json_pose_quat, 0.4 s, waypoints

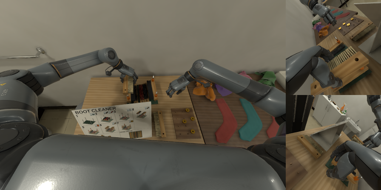R 456 -180 192, 0 0 -100, -35 94 0, 37, tips 17 20 124, 26 73 125, 6 73 125, -13 40 66. L 529 132 204, -2 11 -99, -14 98 11, 60, tips 17 -7 124, 27 -83 125, 6 -83 125, -14 -43 56. Base. Head 4 60. Camera 117 4 742, 50 4 -87, 7 -100 0
{"right": {"position": [0.456, -0.180, 0.192], "rotation": [0.001, -0.177, 0.984, -0.001], "gripper": 0.037, "thumb": [0.017, 0.020, 0.124], "index": [0.026, 0.073, 0.125], "middle": [0.006, 0.073, 0.125], "ring": [-0.013, 0.040, 0.066]}, "left": {"position": [0.529, 0.132, 0.204], "rotation": [0.007, 0.069, -0.996, -0.053], "gripper": 0.060, "thumb": [0.017, -0.007, 0.124], "index": [0.027, -0.083, 0.125], "middle": [0.006, -0.083, 0.125], "ring": [-0.014, -0.043, 0.056]}, "base": [0.000, 0.000, 0.000], "head": [0.070, 1.048]}

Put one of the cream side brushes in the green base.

{"right": {"index": [0.026, 0.074, 0.125], "middle": [0.006, 0.074, 0.125], "ring": [-0.013, 0.040, 0.065]}, "left": {"position": [0.529, 0.131, 0.184], "rotation": [0.008, 0.092, -0.995, -0.049], "gripper": 0.045, "thumb": [0.021, -0.046, 0.117], "index": [0.025, -0.061, 0.122], "middle": [0.006, -0.065, 0.120], "ring": [-0.013, -0.043, 0.056]}}
